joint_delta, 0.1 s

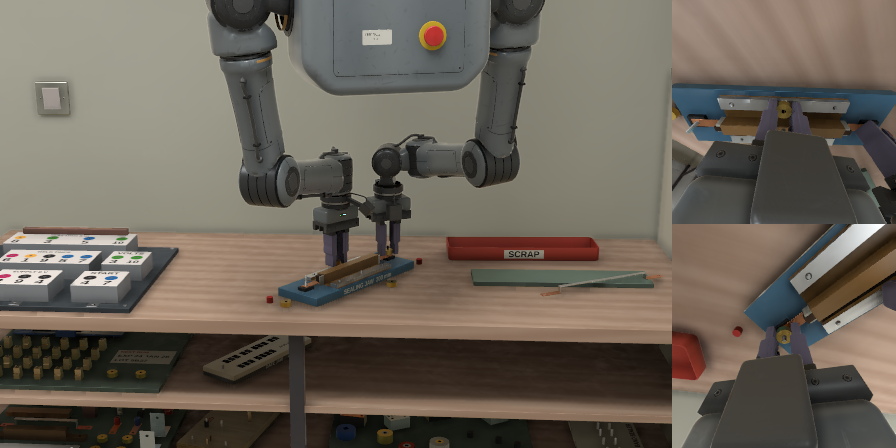R joints 11 3 -11 77 -57 -84 -119, 440 -139 47, 0 0 -100, -11 99 0, 21. L joints 5 -6 -38 79 24 -87 41, 389 -4 48, -1 0 -100, 45 -89 0, 21. Torso joints 635. Base. Camera -1661 488 713, 94 -23 -27, -24 -97 -1

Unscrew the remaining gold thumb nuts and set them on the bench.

R538528461468388540384511 L507483487480629509646515 B500500500
